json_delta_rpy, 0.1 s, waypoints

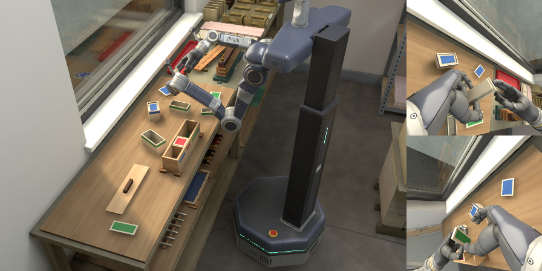R 552 165 1034, -37 93 -7, 69 22 -68, 56, tips 15 11 125, 23 82 125, 7 83 125, -10 41 66, -22 39 60. L 508 224 1012, 23 -92 -31, -71 -37 59, 20, tips 17 -22 106, 17 -70 107, 6 -45 64, -10 -41 58, -22 -41 52. Base. Camera -696 1473 2117, 50 -58 -64, -77 -64 -2

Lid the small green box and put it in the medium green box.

{"right": {"position": {"x": -0.8, "y": 7.2, "z": 2.0}, "rotation": {"roll": 3.1, "pitch": 2.9, "yaw": -1.7}, "grip": 0.58, "thumb": {"thumb_x": 0.2, "thumb_y": 0.3, "thumb_z": 0.0}, "index": {"index_x": 0.0, "index_y": 0.2, "index_z": 0.0}, "middle": {"middle_x": 0.0, "middle_y": 0.1, "middle_z": 0.0}, "ring": {"ring_x": 0.0, "ring_y": 0.1, "ring_z": 0.0}, "little": {"little_x": 0.4, "little_y": 0.1, "little_z": -0.6}}, "left": {"position": {"x": 12.0, "y": -23.8, "z": 4.0}, "rotation": {"roll": -15.1, "pitch": 1.4, "yaw": 5.5}, "grip": 0.05, "thumb": {"thumb_x": -0.4, "thumb_y": -1.9, "thumb_z": -1.2}, "index": {"index_x": 0.6, "index_y": 4.6, "index_z": -1.4}, "middle": {"middle_x": 0.0, "middle_y": -0.1, "middle_z": 0.0}, "ring": {"ring_x": -0.2, "ring_y": 0.6, "ring_z": 0.6}, "little": {"little_x": 0.3, "little_y": 0.0, "little_z": -0.1}}, "base": {"forward": 0.0, "left": 0.3, "turn_left": 0.0}}
